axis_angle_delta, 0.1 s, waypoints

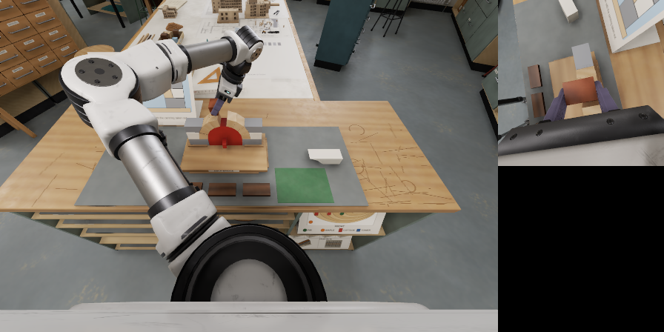R 787 115 217, 0 50 -86, 100 -1 0, 49. Base. Head 0 55. Camera 242 0 633, 57 0 -82, 0 -100 0

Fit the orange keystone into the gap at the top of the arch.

position: 1.0 -1.6 -1.8; rotation: 0.07 -0.51 -0.86 0.2; gripper: 4.0
base: 0.0 0.0 0.0
